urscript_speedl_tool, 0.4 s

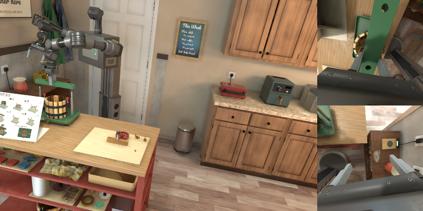R -1011 522 1990, -26 94 -22, -96 -27 -1, 110. L -734 609 1677, 0 100 0, 11 0 99, 40. Base. Camera 908, 5 38 92, 99 -13 0

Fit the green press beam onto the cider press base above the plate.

speedl(in_tool([0.000, 0.000, 0.000, 0.00, 0.00, 0.00]), a=5) # right
rq_move(0) # right
speedl(in_tool([0.001, 0.001, 0.028, 0.00, 0.00, 0.00]), a=5) # left
rq_move(204) # left
set_base([0.000, 0.000, 0.000])
